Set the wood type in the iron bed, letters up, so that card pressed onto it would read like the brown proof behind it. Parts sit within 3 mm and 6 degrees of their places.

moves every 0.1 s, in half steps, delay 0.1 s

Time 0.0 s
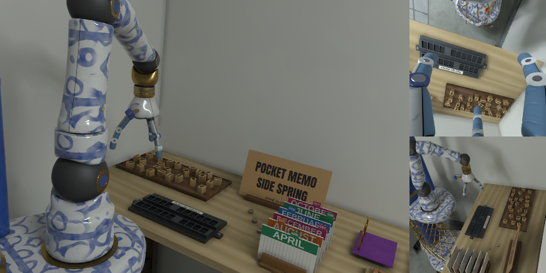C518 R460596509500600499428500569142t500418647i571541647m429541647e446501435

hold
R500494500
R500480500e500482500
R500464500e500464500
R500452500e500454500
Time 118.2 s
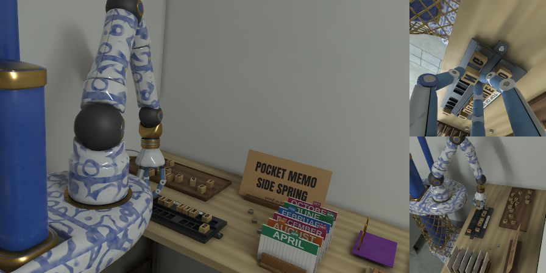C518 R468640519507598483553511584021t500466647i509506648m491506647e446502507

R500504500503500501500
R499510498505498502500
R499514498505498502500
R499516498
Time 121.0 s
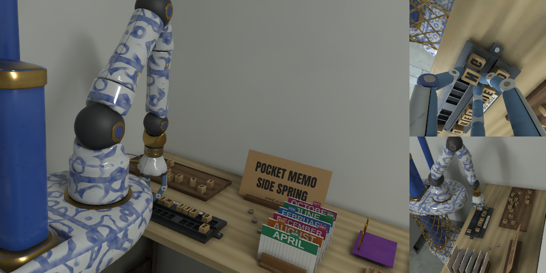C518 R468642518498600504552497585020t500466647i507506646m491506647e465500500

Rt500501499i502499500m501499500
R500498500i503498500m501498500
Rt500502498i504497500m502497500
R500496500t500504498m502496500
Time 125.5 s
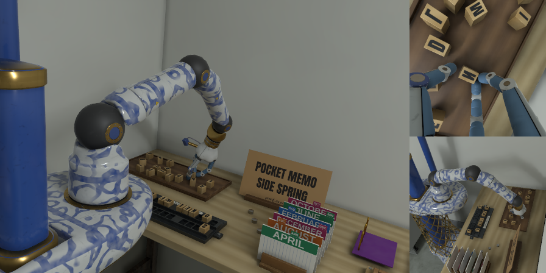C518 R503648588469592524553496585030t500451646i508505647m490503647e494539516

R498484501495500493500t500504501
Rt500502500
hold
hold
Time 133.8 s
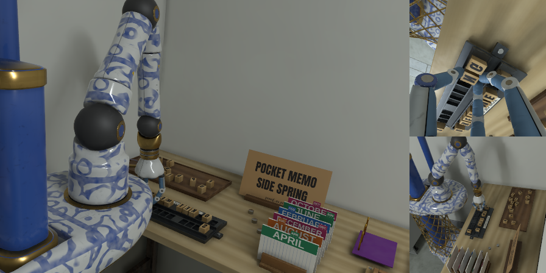C518 R468646518506600499553498585021t500465646i510505646m492505646e456503507

Rt500490500
Ri499500501
Rt500500501i502500501m500499500
Rt500503500i504500502m501500500
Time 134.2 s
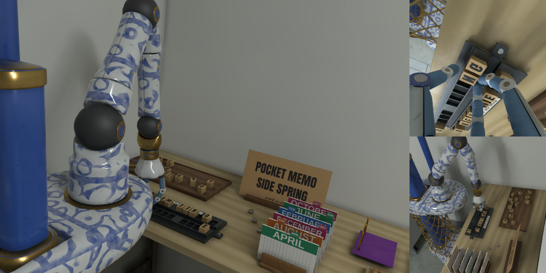C518 R468646518506600499553498584027t500455646i506505646m491505647e456503507

Ri506500502
Ri508500502
Ri508500502
Ri508500502
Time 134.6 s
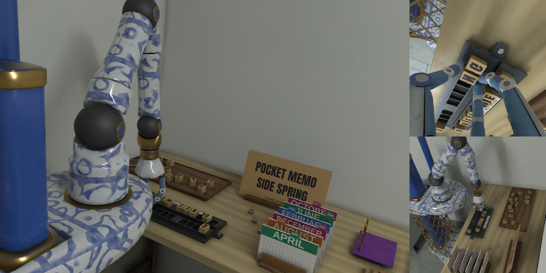C518 R468646518506600499553498584026t500457646i508504647m491505647e456503507

Ri506501502
Ri503502502
Ri501503502
Ri498504501
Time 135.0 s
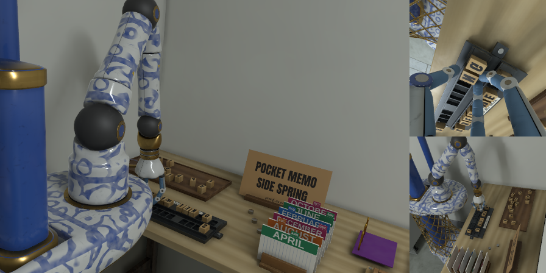C518 R468646518506600499553498584027t500458646i511504647m491505647e456503507

R501500502i496504501
R503496503i495504500
R503480503i496503500
R505464507500498500500i500499499
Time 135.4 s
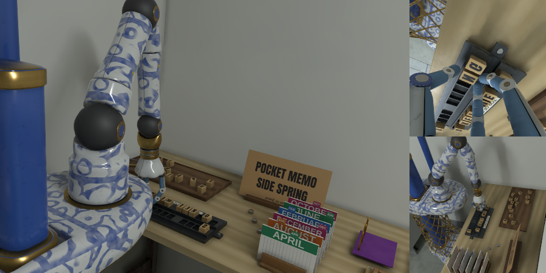C518 R468646519506600499553498585026t500458646i507508648m491505647e456503507

R519456533501490502500i502497499
R540458564499482503500
R555472588499478503500t500499501i502498500
R562488598499476503500
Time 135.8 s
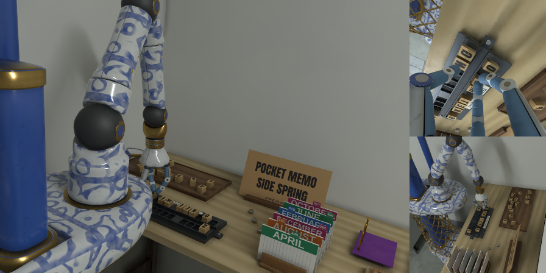C518 R472638525505600499548499588026t500458646i507506646m491505647e458498501

R565496601499476503500
R566496603501476502500
R563496602503476503500
R563496602503476503500
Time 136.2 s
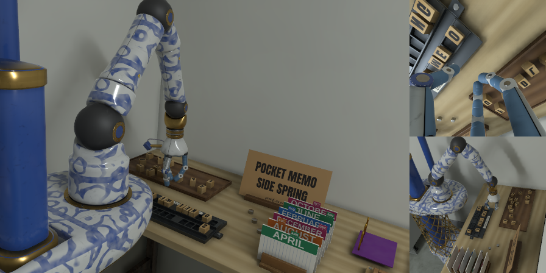C518 R485636547503600498532501595026t500456647i508505647m491505647e467505506

R564500600501478502500
R557504592501478502500
R541510568503482501500
R527516541504488500500
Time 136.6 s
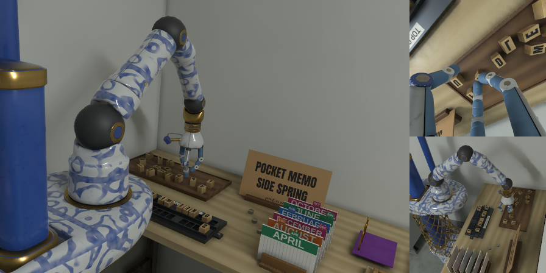C518 R498636567500600498515502599026t500457647i508505647m491505647e476516513

R512512519
R503504507
hold
hold
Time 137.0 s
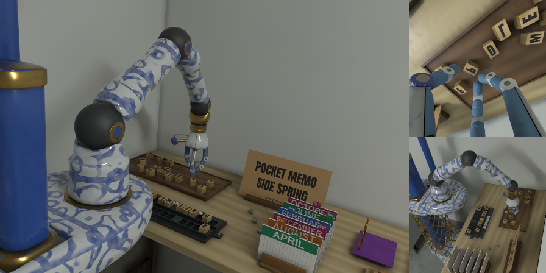C518 R501638573500600500510500600026t500457647i508505647m491505647e479522516

R501512502
R504522505499498498500
R504528505
R501528502500500500500
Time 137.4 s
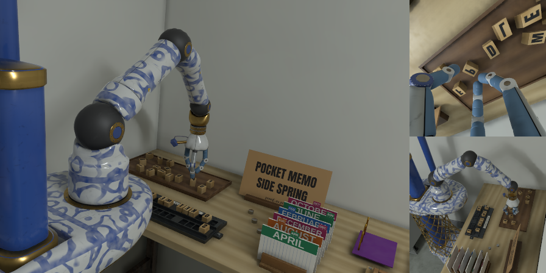C518 R501640574500600500510500600026t500457647i508505647m491505647e479523517

R499526498
R500520500
R500514500
R500510500
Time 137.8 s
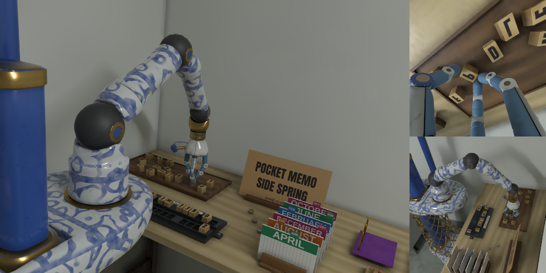C518 R502646574500600500510500600026t500457647i508505647m491505647e480527519

hold
hold
hold
Rt500510500
hold
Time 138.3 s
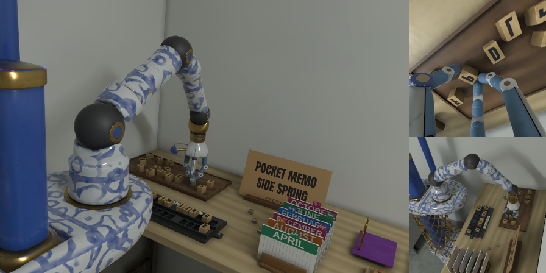C518 R502647574500600500510500600026t500457647i508505647m491505647e480527519

hold
Rt500505499m500499500
Rt500506498m500498500
Rt500507498i500498500m500497500
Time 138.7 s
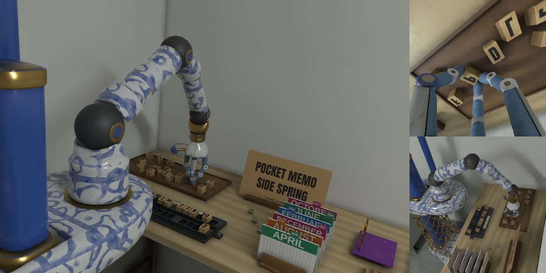C518 R502647574500600500510500600022t500464647i509506647m491506647e480527519

Rt500508497i500497499m500496499
Rt500508497i499496499m501495499
Rt500508497i499494498m501494498
hold
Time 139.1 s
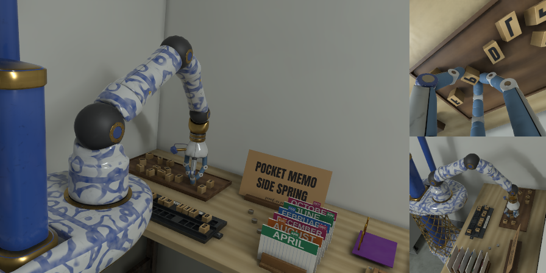C518 R502647574500600500510500600021t500466646i509506647m491506647e480527519

hold
R500480500
R500460496
R506444472501506502500
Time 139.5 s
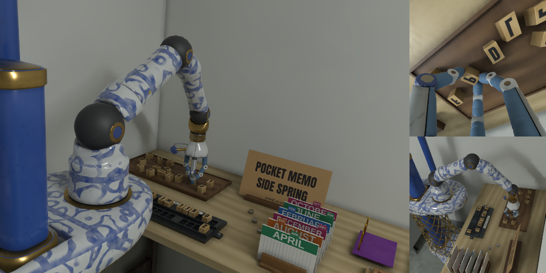C518 R502646574500600500510500600021t500466646i509505647m491505647e480527519

R514440443500512504500
R526458413500518506500
R531484392501520508500
R534500382499520509500
